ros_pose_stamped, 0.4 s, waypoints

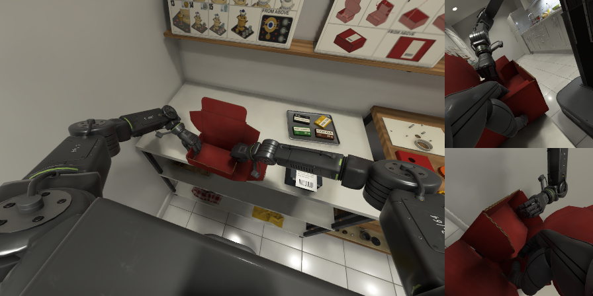R 482 70 820, 22 5 -97, 16 98 9, 0, tips 17 32 90, 16 43 93, 5 38 52, -9 36 47, -18 35 43. L 457 277 806, -21 -19 -96, 10 97 -21, 4, tips 14 -35 102, 17 -51 104, 3 -51 104, -10 -51 102, -22 -54 92. Base. Head 18 55. Camera 118 23 1420, 55 18 -82, 31 -95 0
right_pose: {position: {x: 0.4818, y: 0.0701, z: 0.8203}, orientation: {x: 0.085, y: 0.990, z: 0.036, w: 0.109}}
right_gripper: {position: 0.0000}
right_thumb: {thumb_x: 0.0170, thumb_y: 0.0317, thumb_z: 0.0904}
right_index: {index_x: 0.0161, index_y: 0.0427, index_z: 0.0928}
right_middle: {middle_x: 0.0055, middle_y: 0.0378, middle_z: 0.0517}
right_ring: {ring_x: -0.0086, ring_y: 0.0358, ring_z: 0.0472}
right_little: {little_x: -0.0183, little_y: 0.0348, little_z: 0.0427}
left_pose: {position: {x: 0.4568, y: 0.2772, z: 0.8063}, orientation: {x: -0.062, y: -0.988, z: 0.101, w: 0.099}}
left_gripper: {position: 0.0036}
left_thumb: {thumb_x: 0.0143, thumb_y: -0.0348, thumb_z: 0.1019}
left_index: {index_x: 0.0174, index_y: -0.0512, index_z: 0.1040}
left_middle: {middle_x: 0.0031, middle_y: -0.0509, middle_z: 0.1043}
left_ring: {ring_x: -0.0102, ring_y: -0.0512, ring_z: 0.1017}
left_little: {little_x: -0.0223, little_y: -0.0543, little_z: 0.0916}
base: {forward: 0.0000, left: 0.0000, turn_left: 0.000}
head: {pan: 0.314, tilt: 0.960}

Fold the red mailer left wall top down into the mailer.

right_pose: {position: {x: 0.4828, y: 0.0704, z: 0.8189}, orientation: {x: 0.086, y: 0.990, z: 0.036, w: 0.107}}
right_gripper: {position: 0.0004}
right_thumb: {thumb_x: 0.0192, thumb_y: 0.0464, thumb_z: 0.0804}
right_index: {index_x: 0.0184, index_y: 0.0305, index_z: 0.0837}
right_middle: {middle_x: 0.0055, middle_y: 0.0375, middle_z: 0.0522}
right_ring: {ring_x: -0.0089, ring_y: 0.0351, ring_z: 0.0470}
right_little: {little_x: -0.0180, little_y: 0.0348, little_z: 0.0426}
left_pose: {position: {x: 0.4552, y: 0.2759, z: 0.7920}, orientation: {x: -0.059, y: -0.986, z: 0.106, w: 0.114}}
left_gripper: {position: 0.0000}
left_thumb: {thumb_x: 0.0155, thumb_y: -0.0516, thumb_z: 0.0943}
left_index: {index_x: 0.0173, index_y: -0.0437, index_z: 0.1018}
left_middle: {middle_x: 0.0035, middle_y: -0.0461, middle_z: 0.1028}
left_ring: {ring_x: -0.0100, ring_y: -0.0491, ring_z: 0.1009}
left_little: {little_x: -0.0226, little_y: -0.0528, little_z: 0.0915}
base: {forward: 0.0000, left: -0.0001, turn_left: 0.000}
